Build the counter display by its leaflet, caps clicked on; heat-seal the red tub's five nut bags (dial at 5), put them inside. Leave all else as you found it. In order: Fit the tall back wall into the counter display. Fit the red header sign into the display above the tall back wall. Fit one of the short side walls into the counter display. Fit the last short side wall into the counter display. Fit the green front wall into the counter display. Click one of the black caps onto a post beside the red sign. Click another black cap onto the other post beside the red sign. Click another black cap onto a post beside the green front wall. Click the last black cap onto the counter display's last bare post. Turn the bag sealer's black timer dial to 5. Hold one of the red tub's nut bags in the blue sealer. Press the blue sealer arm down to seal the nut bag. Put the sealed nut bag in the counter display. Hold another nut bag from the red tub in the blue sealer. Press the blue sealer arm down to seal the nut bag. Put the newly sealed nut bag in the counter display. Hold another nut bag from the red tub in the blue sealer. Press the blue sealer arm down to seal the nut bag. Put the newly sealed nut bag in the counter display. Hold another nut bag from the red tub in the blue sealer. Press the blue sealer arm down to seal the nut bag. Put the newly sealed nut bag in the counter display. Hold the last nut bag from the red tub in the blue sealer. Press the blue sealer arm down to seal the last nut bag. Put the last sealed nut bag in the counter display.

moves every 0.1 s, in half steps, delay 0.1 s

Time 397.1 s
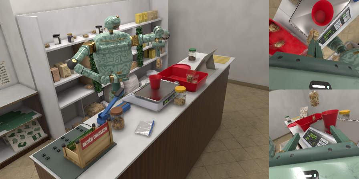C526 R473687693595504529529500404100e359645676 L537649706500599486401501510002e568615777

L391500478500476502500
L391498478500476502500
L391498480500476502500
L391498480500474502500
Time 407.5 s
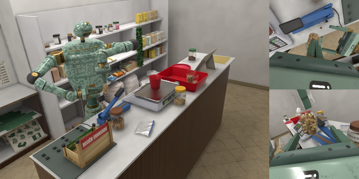C526 R419687622596504529529500404100e305645607 L432671626504599487404500471002e490609672

hold
hold
hold
hold
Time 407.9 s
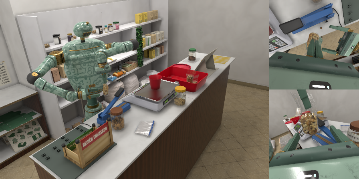C526 R419687622596504529529500404100e305645607 L432671626504599487404500471002e490609672

hold
hold
hold
hold
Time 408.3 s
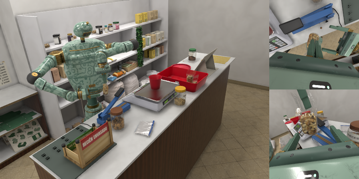C526 R419687622596504529529500404100e305645607 L432671626504599487404500471002e490609672

hold
hold
hold
hold
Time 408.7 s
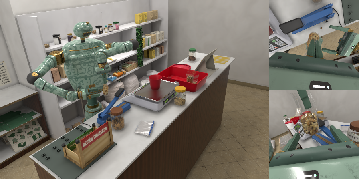C526 R419687622596504529529500404100e305645607 L432671626504599487404500471002e490609672

hold
hold
hold
hold
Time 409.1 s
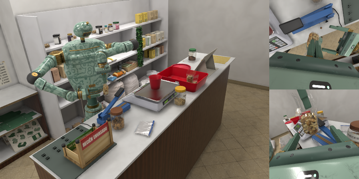C526 R419687622596504529529500404100e305645607 L432671626504599487404500471002e490609672

hold
hold
R517498511
R535498520
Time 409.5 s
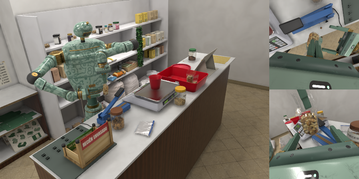C526 R420687623596504529529500404100e306645607 L432671626504599487404500471002e490609672

R549496527
R552494529 L500498502500500502500
R554494531
R550496529
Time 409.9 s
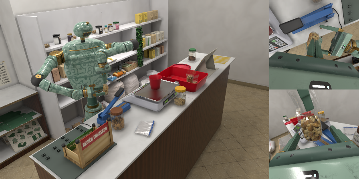C526 R432686630595503530530500404100e314651607 L432671626504599487404500471002e490610672

R543496524
R533496520
R517498511
hold
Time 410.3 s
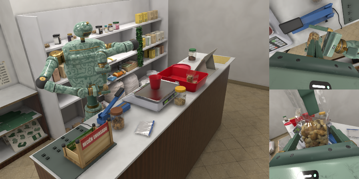C526 R438686633596504529529500404100e319655607 L432671626504599487404500471002e490610672

R500500500
R500500500500500500460
R500498500500500500460
R500498502500500500470
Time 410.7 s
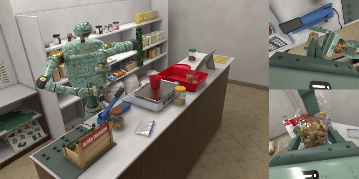C526 R438686633596504529529500404060e319655607 L432671626504599487404500471002e490610672

hold
R498500502500500500497
hold
R500500500
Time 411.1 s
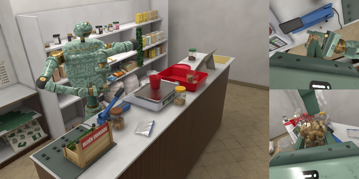C526 R438686633596504529529500404054e319655607 L432671626504599487404500471002e490610672

hold
L500500500500500500538
hold
hold
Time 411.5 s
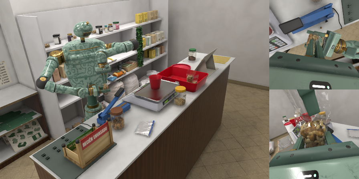C526 R438686633596504529529500404054e319655607 L432671626504599487404500471037e490610672

hold
hold
hold
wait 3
L500470502
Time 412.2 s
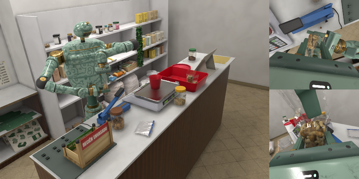C526 R438686633596504529529500404053e319655607 L432671626504599487404500471040e490610672

L500438502
L500412500e491450516
L504408502500498500495e495452520
R498506502500506508500 L525444509498488506500
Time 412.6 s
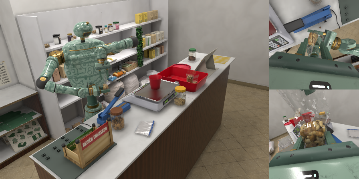C526 R438686633596504529529500404053e319655607 L432657626503599486404499470038e489600676

R496516504501512518500 L549494515497478514493
R494524508501516524500 L563528518497472520500
R491526510501518526500 L565538518495472520494
R486530507500520530500 L565542520495472520500
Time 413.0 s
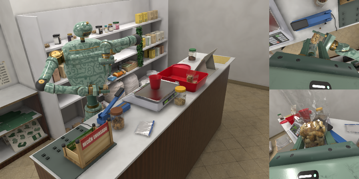C526 R437690634596518520519504402053e312671616 L444658629494598483412487454022e501606687

R482530503500524532500 L565544520495470520494
R484528499500526532500 L567544518497468522500
R488528501500524532500 L569546516497470522497
R488528503500524530500 L550556505495476518500
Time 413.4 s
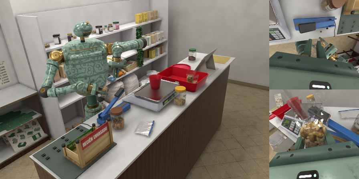C526 R434696635591540504502507400053e312686628 L458667633483596477428472436013e511618703

R488528505500524530500 L524568493497482512500
R486528505500524532500 L501564484500490506500
R486526503500524532500 L489552479
R488526505500524532500 L489530485
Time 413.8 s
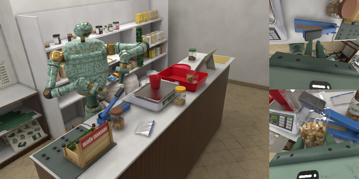C526 R431703636579560490483506402053e318690631 L461680630479595475435468431013e512625704

R489526509500522532500
R491528512502522532500 L500500502
R491532512504522530500
R493538516506524530500
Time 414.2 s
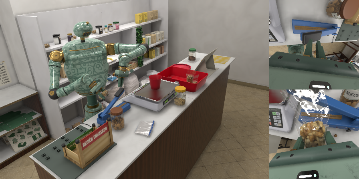C526 R429708637564574480468502405053e328693634 L460682630480595475435468431013e512626703

R495546520510524529500
R501548522514524527500
R505548524514524527500
R509546523514524527500
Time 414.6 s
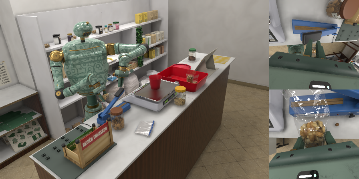C526 R428718641544587478452502412053e339697641 L460682630480595475435468431013e512626703

R511544517514522527500
R522540501513518523500
R537534482511512519500
R544526466511506515500
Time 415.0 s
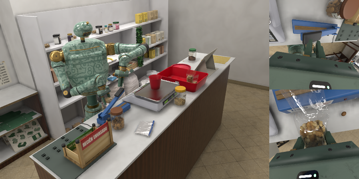C526 R432727643524595482440500420053e352696646 L460682630480595475435468431013e512626703

R543520456511502513500
R522518461513500517500
R499514474519500523500
R489512485519500521500
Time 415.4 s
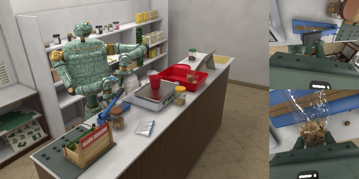C526 R439732635511599491438499421053e362689644 L460682629480595475435468431013e512626703

R489508489515500517500
R492504494507500510500
hold
R498500500500500500500
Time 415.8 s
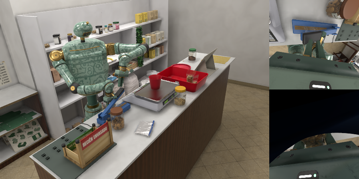C526 R437734633500600500438500421053e366687644 L460682630480595475435468431013e512626703

hold
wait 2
R500500498
hold
hold
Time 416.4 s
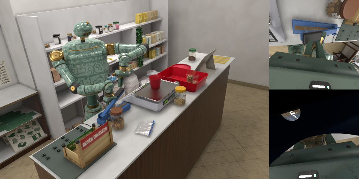C526 R437734633500600500438500421053e365687644 L460682630480595475435468431013e512626703

hold
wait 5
L500526502
L504552504
L509566511
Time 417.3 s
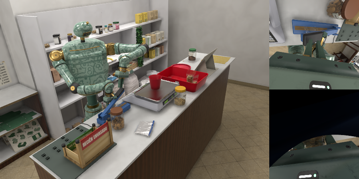C526 R437734633500600500438500421053e365687644 L461689630480595475435468431013e512628703

L513568517
L513570521
L513570521
L511566517
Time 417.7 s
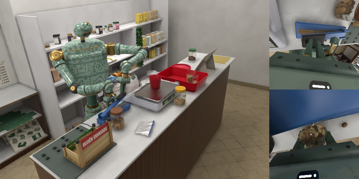C526 R437734633500600500438500421053e365687644 L463702634480595475435468431013e513635707

L507560512500500500500
L506554508
L504546508
L502528504
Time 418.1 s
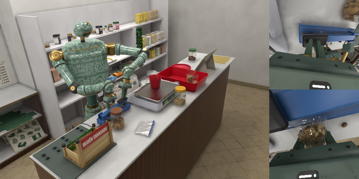C526 R437734633500600500438500421053e365687644 L465713635480594474435467431012e513641708

hold
hold
hold
hold
hold
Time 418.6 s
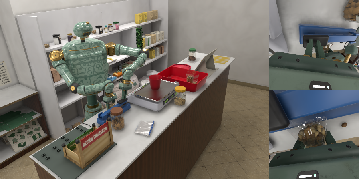C526 R437734633500600500438500421053e365687644 L465713635480594474435467431012e513641708

hold
hold
hold
hold
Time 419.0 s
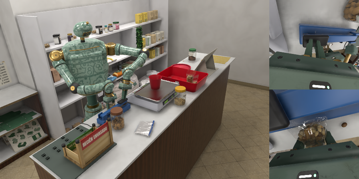C526 R437734633500600500438500421053e365687644 L465713635480594474435467431012e513641708

hold
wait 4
L500508504
L500492502
L498472500
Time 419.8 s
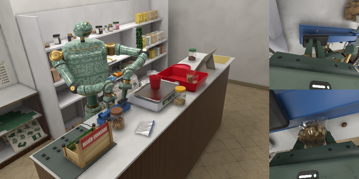C526 R437734633500600500438500421053e365687644 L465713635480594474435467431011e513640708

L494446496
L491432489
L487426485
L485426481
